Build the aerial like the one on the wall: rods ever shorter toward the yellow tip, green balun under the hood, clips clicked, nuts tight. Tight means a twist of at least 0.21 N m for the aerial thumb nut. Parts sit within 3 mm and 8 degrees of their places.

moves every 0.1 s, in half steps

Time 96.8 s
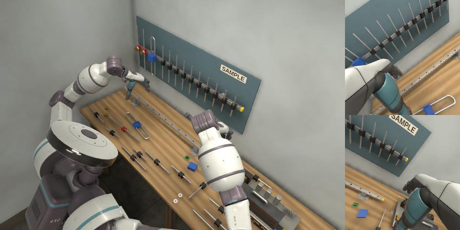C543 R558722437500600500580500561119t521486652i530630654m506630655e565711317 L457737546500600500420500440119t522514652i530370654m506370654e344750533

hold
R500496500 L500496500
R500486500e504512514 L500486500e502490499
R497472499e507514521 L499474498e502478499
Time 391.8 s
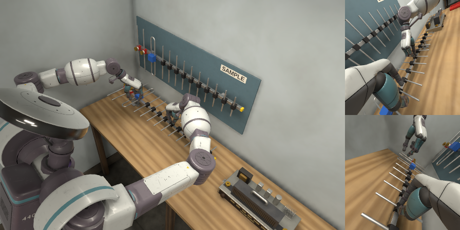C543 R509775528500600502431499572000t521545653i524570655m509554593e537714400 L450755556501600502400501494019t521469653i523415655m509446593e321703511

R502546499i500502500
R502544499
R500538500i500501500
R500522500t501507498i501493498m500500498
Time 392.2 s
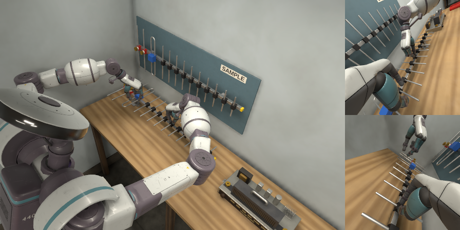C543 R509775528501600502431499572000t521546653i524570654m509554593e537715400 L450755556501600502400501494019t521469653i523415655m509446593e321703511

R500504500t502516495i502485495m500499496e504492498
R500490500t503524491i504477491
R500480500m500500496
R500478500t502519493i503482493m500500496
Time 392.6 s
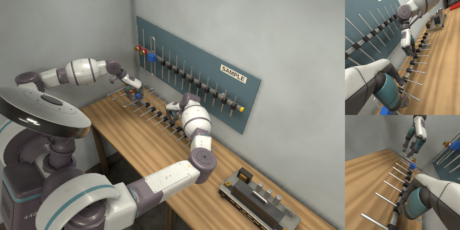C543 R509775528500600500431500572000t521548652i525568654m509554589e538713399 L451755557500600501400501494019t521469653i523415655m509446593e321703511

Rt502513495i502487495m500500496
Rt500495502i499505502m500500506
hold
Rm500501506
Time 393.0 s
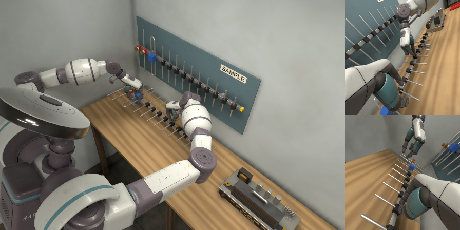C543 R509772528500600501430499572000t521548653i525569655m509554591e538712399 L451755556501600501400501494019t521469653i523415655m509446593e321703511

hold
Ri500501500
R499492498t501498500i500502500
R500468500t500495500i499505500 L500500500
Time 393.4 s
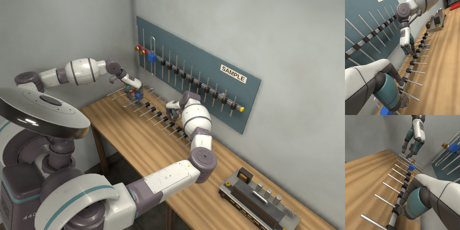C543 R509771528500600501430499572000t521545653i524571655m509554593e538712399 L451755556501600501400501494019t521469653i523415655m509446593e321703511

R491448493t500492500i499508500
R467444468t500490500i499510500
R443454442t501489500i499511500e540474455
R425462425t500488500i498511500e541474448
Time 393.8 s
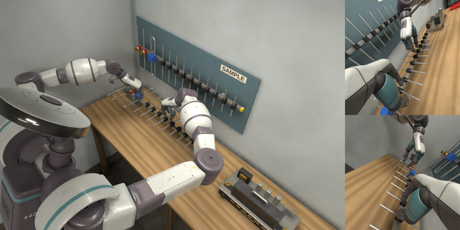C543 R503761522501600501431500572013t521535653i523582655m509554593e543707394 L451755557501600501400501494019t521469653i523415655m509446593e321703511

R420466423500500500500t500488500i498511500e536478450
R421472425t500489500i499511500e530484457
R428476433t500490500i499510500e525486466
R439480443e517486473
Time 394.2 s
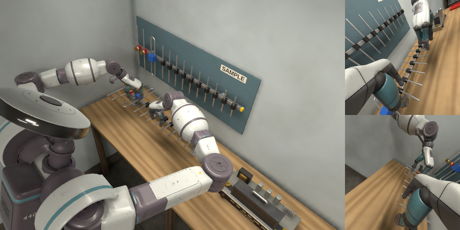C543 R485754505501600502431500572036t521520653i521597655m509554593e550702384 L451755556501600501400501494019t521469653i523415655m509446593e321703511

R453484455
R475492476
R492500492
R501500502498500501500
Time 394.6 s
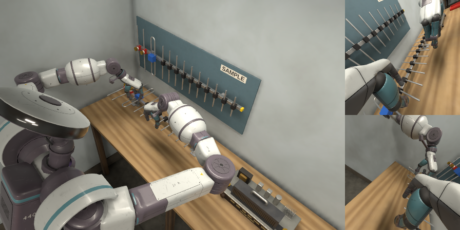C543 R480752500501600501431500572038t521518653i521598655m509554593e551701382 L451755556501600501400501494019t521469653i523415655m509446593e321703511

hold
hold
hold
hold
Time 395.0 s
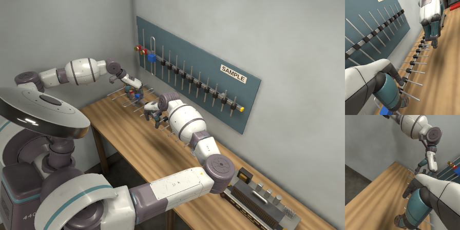C543 R480752500501600501431500572038t521518653i521598655m509554593e551701382 L451755556501600501400501494019t521469653i523415655m509446593e321703511

R500502500
R500502500
hold
hold
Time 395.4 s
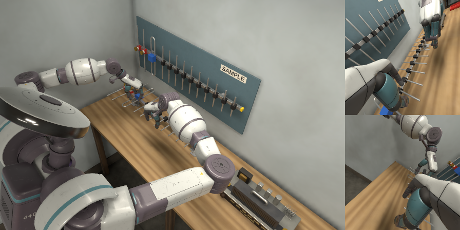C543 R480753500501600501431500572038t521518653i521598655m509554593e551701382 L451755556501600501400501494019t521469653i523415655m509446593e321703511

hold
hold
hold
hold
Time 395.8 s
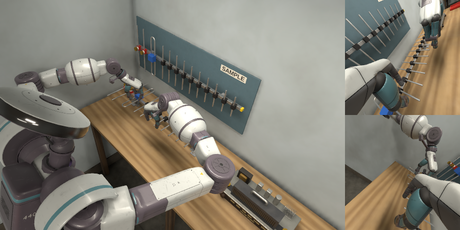C543 R480752500501600501431500572038t521518653i521598655m509554593e551701382 L451755556501600501400501494019t521469653i523415655m509446593e321703511

done
